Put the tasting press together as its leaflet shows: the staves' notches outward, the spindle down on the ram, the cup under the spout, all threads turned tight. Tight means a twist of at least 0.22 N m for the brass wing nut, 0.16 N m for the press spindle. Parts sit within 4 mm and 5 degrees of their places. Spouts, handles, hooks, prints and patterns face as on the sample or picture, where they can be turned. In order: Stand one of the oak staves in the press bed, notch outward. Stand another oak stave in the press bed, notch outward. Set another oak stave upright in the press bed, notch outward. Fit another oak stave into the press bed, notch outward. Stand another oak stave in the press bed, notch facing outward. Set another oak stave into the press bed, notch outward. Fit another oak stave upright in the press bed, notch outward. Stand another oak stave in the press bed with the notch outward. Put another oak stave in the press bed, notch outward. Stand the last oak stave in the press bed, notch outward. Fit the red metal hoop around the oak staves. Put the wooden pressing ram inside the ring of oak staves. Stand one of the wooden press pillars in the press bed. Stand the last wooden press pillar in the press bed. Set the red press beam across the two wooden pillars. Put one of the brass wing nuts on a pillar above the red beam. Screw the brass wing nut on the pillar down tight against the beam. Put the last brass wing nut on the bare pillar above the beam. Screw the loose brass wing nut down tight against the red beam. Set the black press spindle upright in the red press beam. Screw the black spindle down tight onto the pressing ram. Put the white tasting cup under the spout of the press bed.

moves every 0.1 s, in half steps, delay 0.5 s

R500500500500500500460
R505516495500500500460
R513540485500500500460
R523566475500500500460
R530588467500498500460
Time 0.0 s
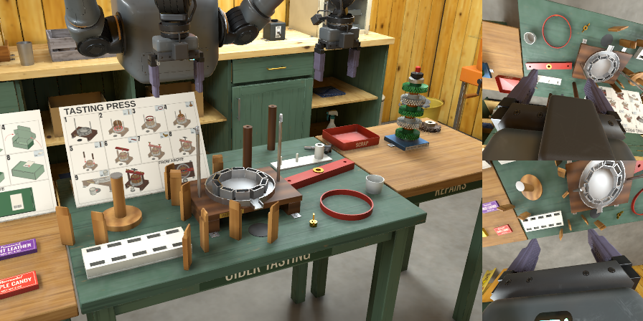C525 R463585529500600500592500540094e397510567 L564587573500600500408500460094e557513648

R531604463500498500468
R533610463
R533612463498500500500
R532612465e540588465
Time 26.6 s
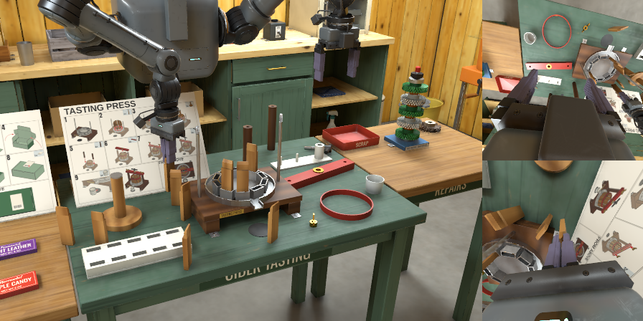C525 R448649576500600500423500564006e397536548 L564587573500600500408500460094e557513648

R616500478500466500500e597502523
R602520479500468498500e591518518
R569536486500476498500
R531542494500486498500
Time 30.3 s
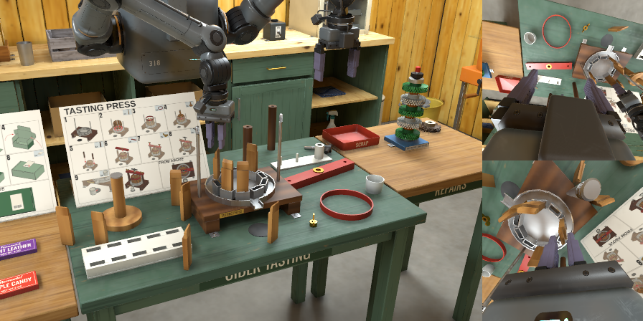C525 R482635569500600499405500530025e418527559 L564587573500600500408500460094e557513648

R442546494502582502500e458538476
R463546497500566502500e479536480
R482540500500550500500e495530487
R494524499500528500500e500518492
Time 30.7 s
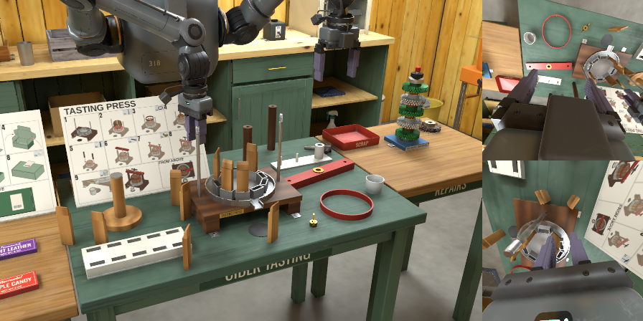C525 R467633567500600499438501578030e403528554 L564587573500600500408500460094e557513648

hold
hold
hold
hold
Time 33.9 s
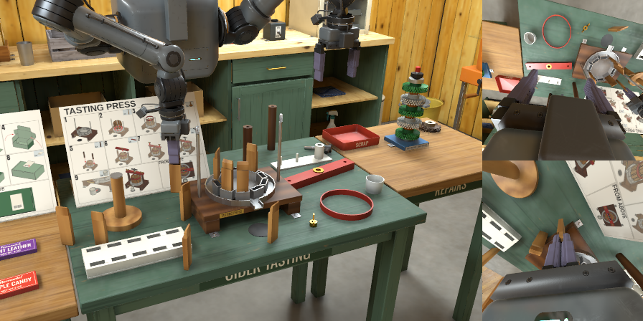C525 R454645567501600500503500600006e393539547 L564587573500600500408500460094e557513648

R619476533500464498500e599490543
R618480498500466500500e587496543
R613484463500466500500e574500542
R600488428500466498500e558502535
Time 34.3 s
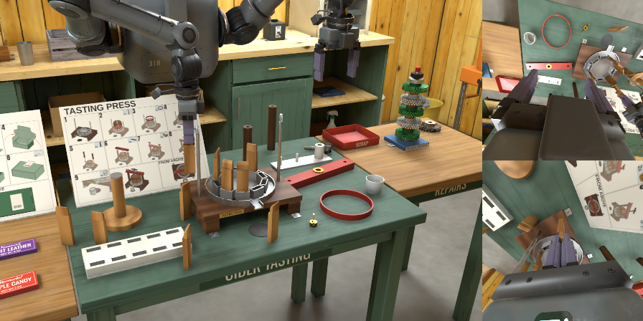C525 R466634576500600500487500599006e402532551 L564587573500600500408500460094e557513648

R583492407500466498500e551508530
R565500399498466498500e544516524
R550510404498470498500e540524518
R531522432498480498500
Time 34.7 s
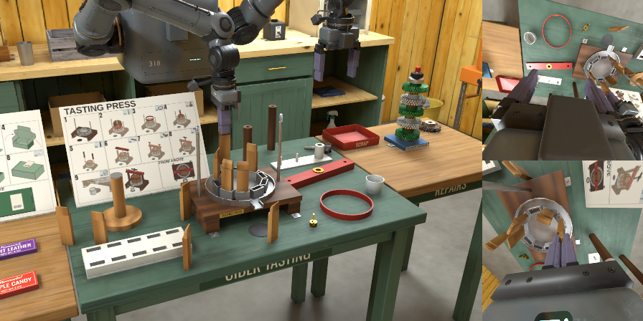C525 R491630579500600500461500592006e424529561 L564587573500600500408500460094e557513648

R515530464500490498500
R503524487500496500500
hold
R498500498
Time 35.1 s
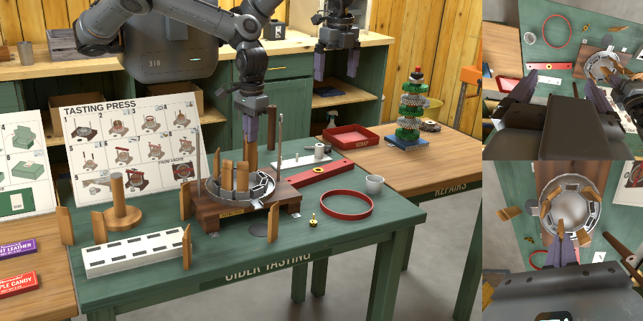C525 R509629560500600500439500579006e436531568 L564587573500600500408500460094e557513648

hold
hold
hold
R500510498
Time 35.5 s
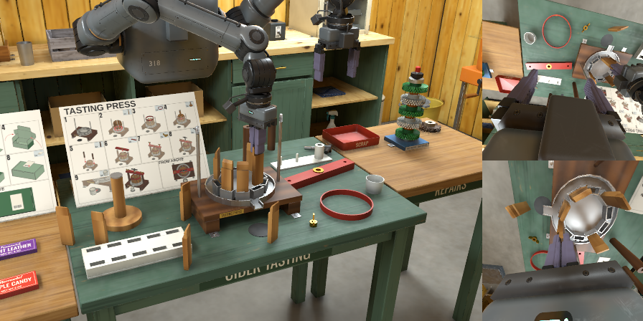C525 R512633553501600500433500575006e441536569 L564587573500600500408500460094e557513648

R497522496
R498528498e501528485
R500530498e503536483
R500532500
R500530500
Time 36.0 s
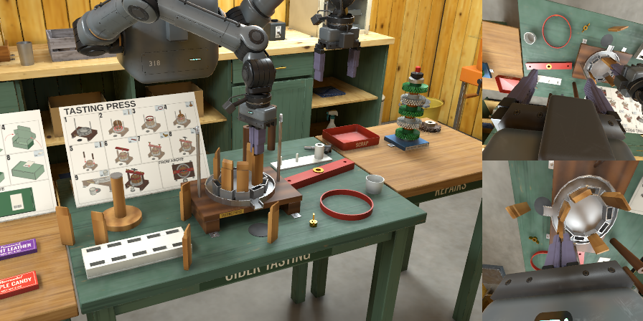C525 R512633553501600500433501575006e441536569 L564587573500600500408500460094e557513648

R500520500
hold
hold
R500502500500500500515
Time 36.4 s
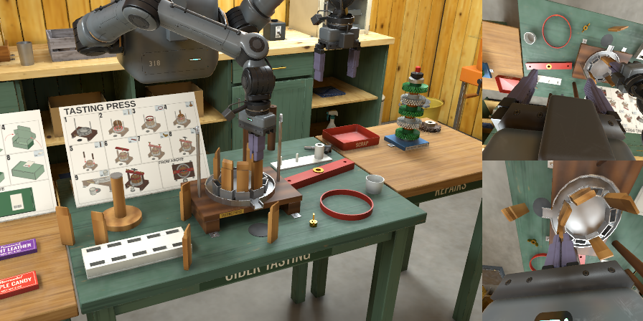C525 R511639553501600500434500575006e441541566 L564587573500600500408500460094e557513648

hold
hold
hold
hold
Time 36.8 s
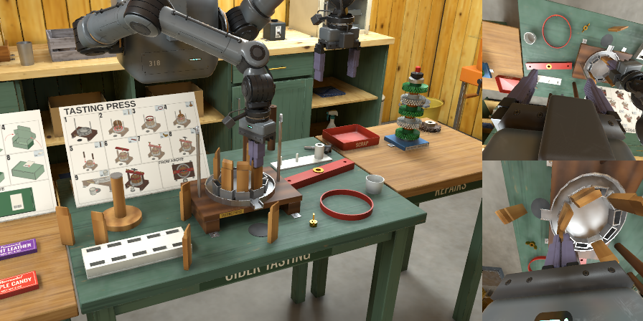C525 R511643553501600500434500575006e442544566 L564587573500600500408500460094e557513648

hold
hold
hold
R500474500
R496452499500502500509
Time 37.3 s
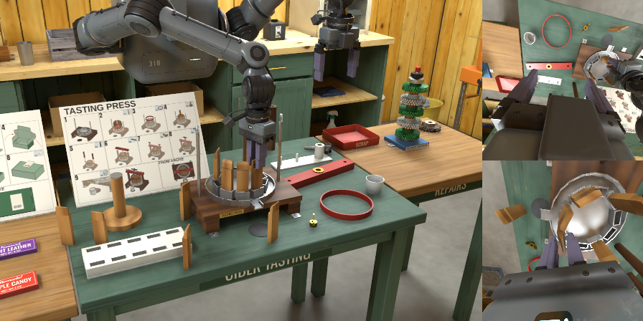C525 R511643553500600500434500575021e442544566 L564587573500600500408500460094e557513648

R473452487500508500500
R446464476500516500500
R416476460500526500500
R394486452500530500500e404478450
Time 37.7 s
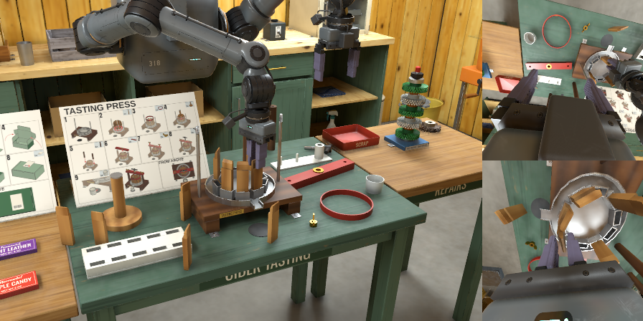C525 R511643553500600500434500575021e441543566 L564587573500600500408500460094e557513648

R383492448500532500500e395480454
R383494448502532500500e394488461
R383500447502532502500e395496468
R383502447500532502500e397498476
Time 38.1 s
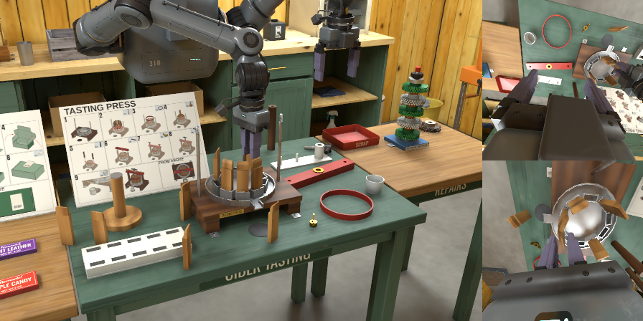C525 R505634550501600499438501579029e435538563 L564587573500600500408500460094e557513648

R385504448500532500500e398502482
R385506448500532500500e400504488
R385508448500532502500e405508495
R383510447500532502500e408510500
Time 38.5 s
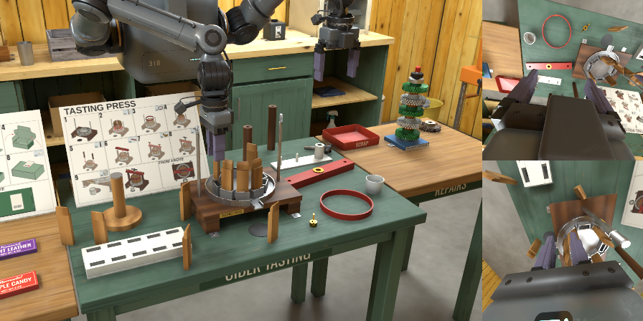C525 R481632539501600500459501591030e412534553 L564587573500600500408500460094e557513648

R385516446500534500500e406530499
R385520448500532500500e408540500
R390528451500532502500e422534506
R401532455500530500500e438526509
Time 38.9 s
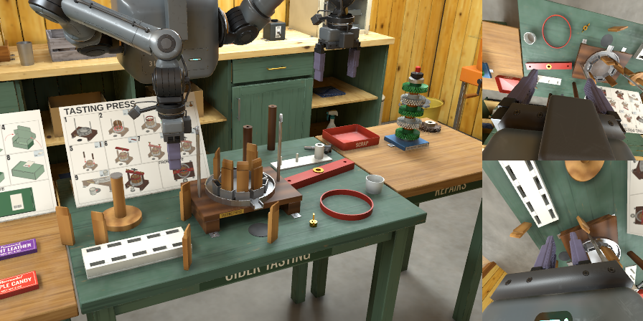C525 R456632528501600500482501598030e389534549 L564587573500600500408500460094e557513648

R428538468500524500500e458528505
R455538481500516502500e473530499
R482524491e489524496
R495508497500502500500e498508498
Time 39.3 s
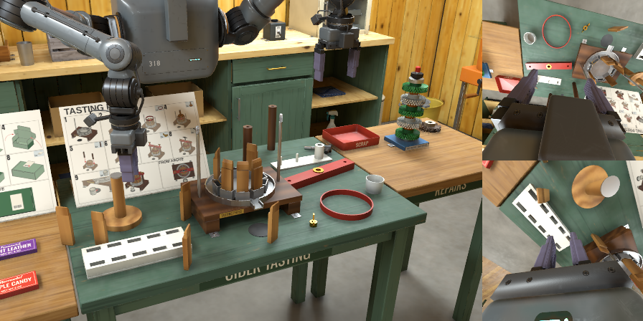C525 R430636516501600500507500600030e368540549 L564587573500600500408500460094e557513648

hold
hold
hold
hold
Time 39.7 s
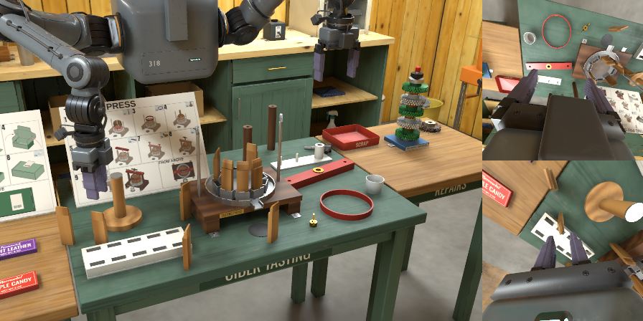C525 R413644509500600500526499597030e358548549 L564587573500600500408500460094e557513648

R502520500
R502540500e502528491
R500550500e500540490
R498548500
R498540500498500500500
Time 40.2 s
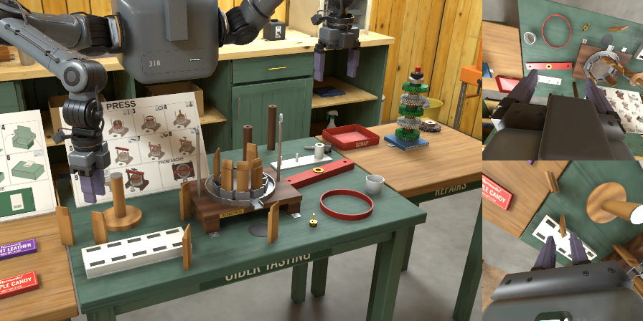C525 R413645509501600500526500596030e358548550 L564587573500600500408500460094e557513648

R500530500
R500516500500500500500
hold
hold
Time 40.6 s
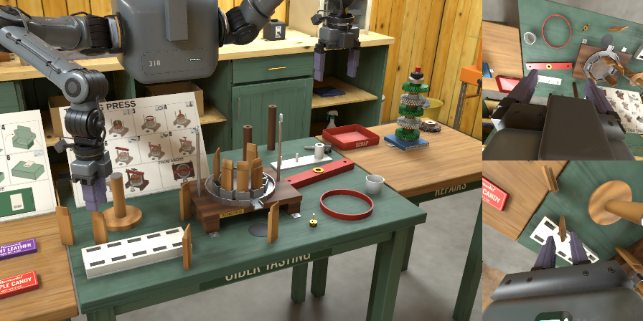C525 R413652508500600500526500596030e358553548 L564587573500600500408500460094e557513648

R502500500500500500470
hold
R500500500
hold
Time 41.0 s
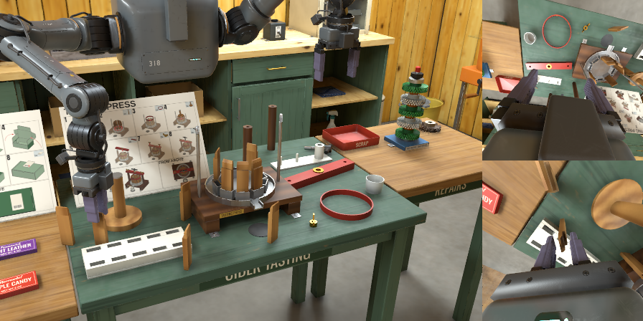C525 R413658509500600500526500596030e359556547 L564587573500600500408500460094e557513648

hold
hold
hold
hold
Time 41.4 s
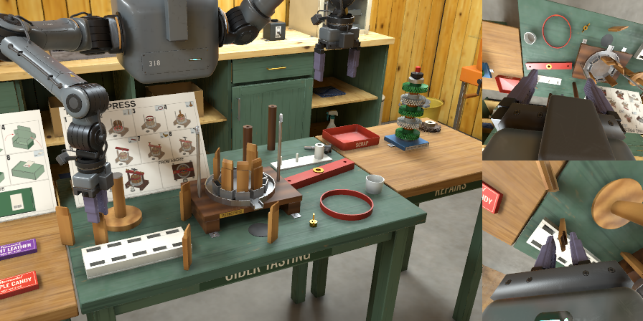C525 R413658508500600500526500596015e359556547 L564587573500600500408500460094e557513648

R500470500
R502440502
R507428507500496500500
R518432517500490500500
R543434540500482502500e515460505
R567434560502474502500e529456502
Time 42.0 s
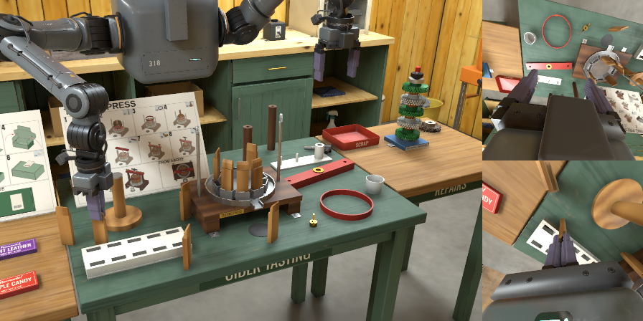C525 R413658509500600500526500596006e358555547 L564587573500600500408500460094e557513648

R580436571502470500500e537458501
R583440577502468500500e548446504
R586442578500468500500e559440508
R586444580500468500500e561448508
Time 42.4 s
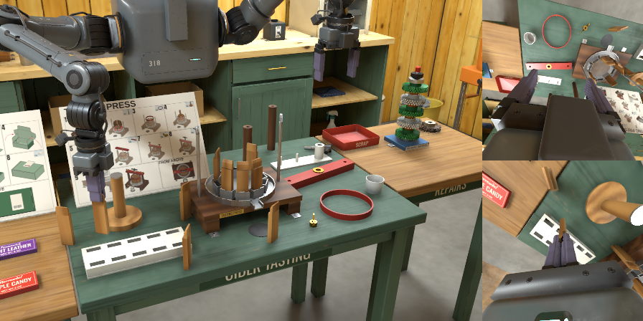C525 R415644510501600499523501597006e357550549 L564587573500600500408500460094e557513648

R586446582502468500500e566450511
R588450580502468500500e574440522
R590452580502468500500e577446525
R588452582500468500500e576460523
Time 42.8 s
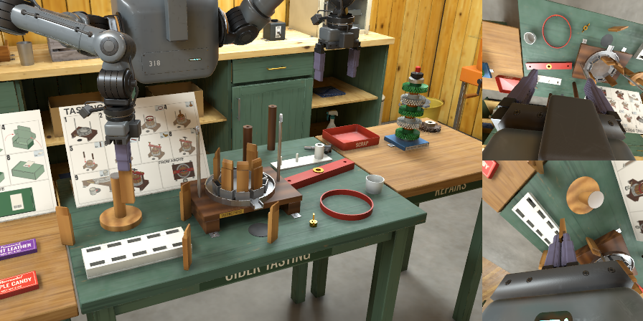C525 R431630525500600500501500600006e365540550 L564587573500600500408500460094e557513648

R589456584500468500500e578468523
R591460583502468500500e583472528
R593468583502468500500e586476531
R591478583502470500500e589482535
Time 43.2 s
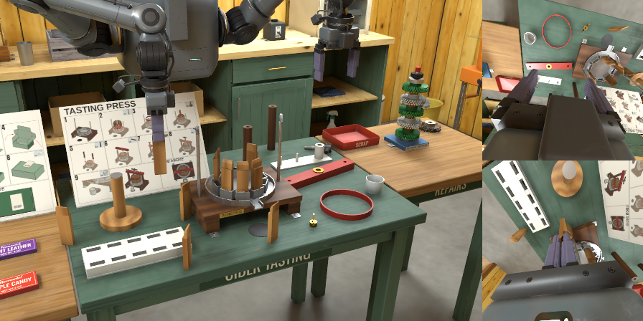C525 R453617545500600500474500597006e384525554 L564587573500600500408500460094e557513648

R580498573500472500500
R563522558500476498500
R535550534502486498500
R515572511502492500500
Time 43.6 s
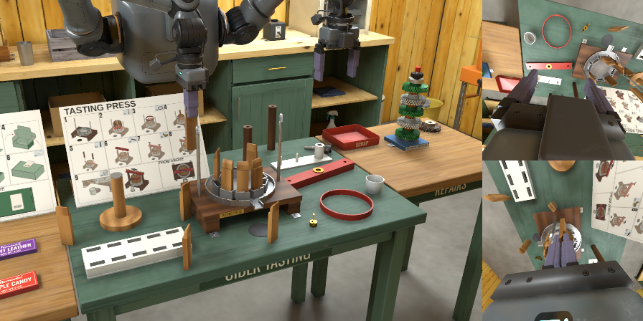C525 R470608561500600500454500589006e398519558 L564587573500600500408500460094e557513648

R502584502
R500586500
R500576500
R500558498
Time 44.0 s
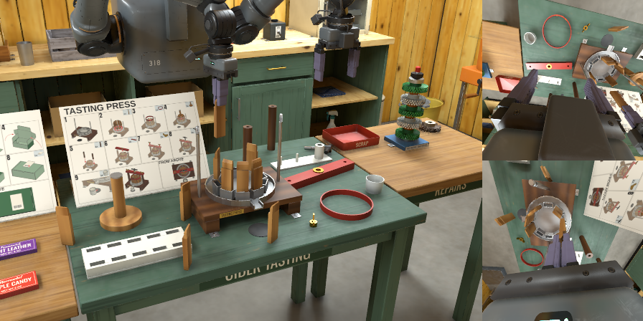C525 R487608577499600500436500577006e416518565 L564587573500600500408500460094e557513648

R500532498
hold
hold
hold
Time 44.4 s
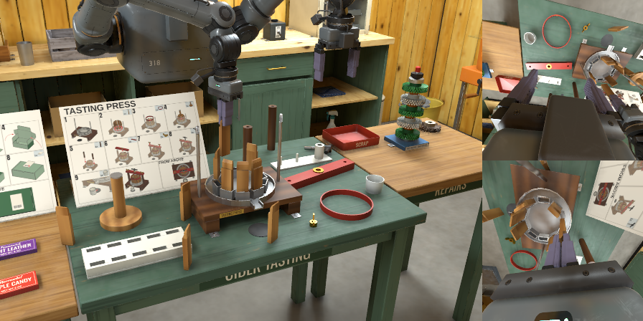C525 R489625578499600501433499575006e422528561 L564587573500600500408500460094e557513648

hold
R498510500498500498500
R498522500
R498528500
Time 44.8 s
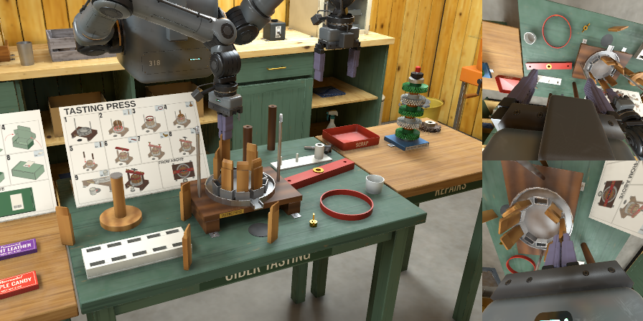C525 R489633578500600501434499575006e424533559 L564587573500600500408500460094e557513648

R500528500
R500530500
R500530500
R500520500
hold
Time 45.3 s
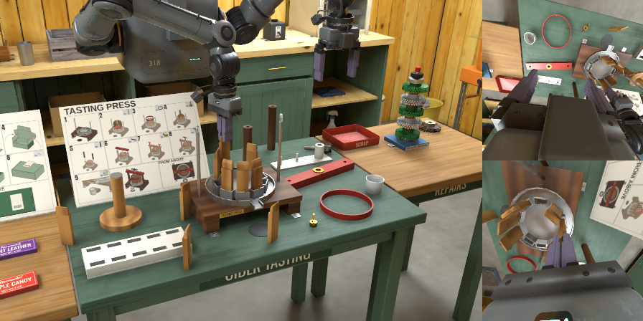C525 R489636578500600500434500575006e425535558 L564587573500600500408500460094e557513648

hold
R500502500500500500515
hold
hold
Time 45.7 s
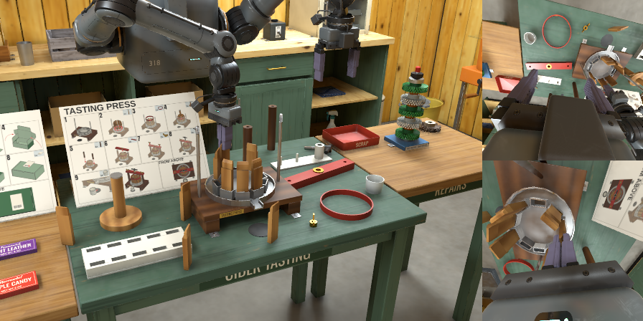C525 R489642578500600500433500575006e426538557 L564587573500600500408500460094e557513648

hold
hold
hold
hold
hold
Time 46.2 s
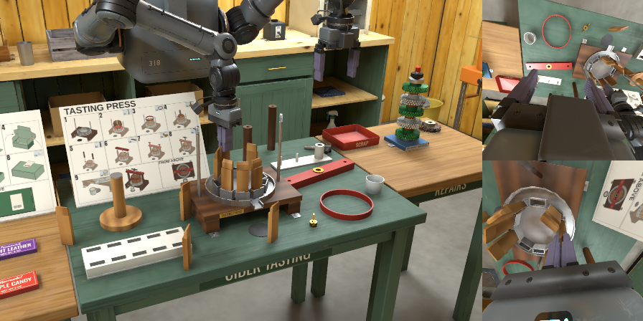C525 R489643578500600500433500575008e427538557 L564587573500600500408500460094e557513648

R500474498
R496448499500500500509
R474440495505498497500
R447442489511494492500
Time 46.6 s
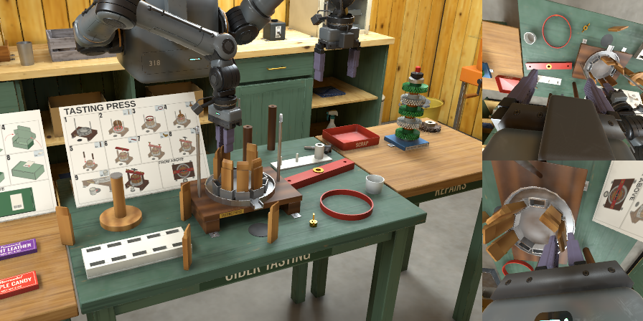C525 R489643578500600500433500575021e427539557 L564587573500600500408500460094e557513648

R419446474512492489500e373472469
R404452459514492489500e352480473
R410460439516490487500e349496480
R424468418516490487500e365510489
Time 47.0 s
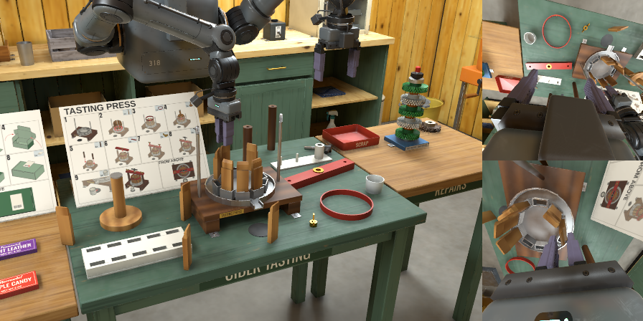C525 R488636578501600500433500574021e425535558 L564587573500600500408500460094e557513648

R446484399516490487500e403522493
R470502392514490487500e443526493
R485530409512492487500e477534488
R497554435510494490500
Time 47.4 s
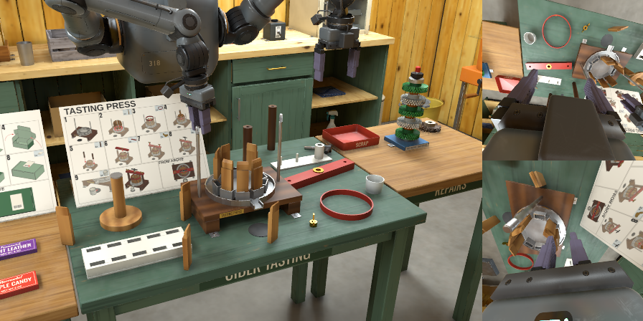C525 R470624571509599510429499570030e399530552 L564587573500600500408500460094e557513648

R501574467505496495500
R502582489502498498500
R500574500
R500558502
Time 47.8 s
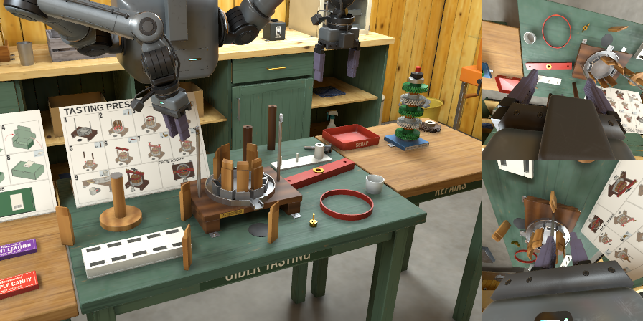C525 R460622549519596522424500565030e376534550 L564587573500600500408500460094e557513648

R500532500
hold
hold
hold
